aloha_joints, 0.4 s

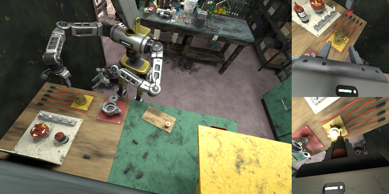R joints 105 31 -102 70 -77 91 34, 547 -196 246, 0 0 -100, 7 -100 0, 29. L joints 64 26 -71 120 -141 66 42, 443 -59 217, 53 -58 -61, -74 -67 0, 56. Torso joints 476. Base. Camera 835 490 996, -52 -19 -83, -47 88 9
[1.121, 0.462, -1.238, 2.099, -2.454, 1.158, 0.730, 0.50, 1.837, 0.536, -1.777, 1.220, -1.336, 1.586, 0.588, 0.27, 0.476, 0.000, 0.000, 0.000]

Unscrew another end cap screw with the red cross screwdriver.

[1.121, 0.462, -1.238, 2.099, -2.454, 1.158, 0.730, 0.50, 1.817, 0.545, -1.781, 1.239, -1.349, 1.564, 0.569, 0.17, 0.476, 0.000, 0.000, 0.000]
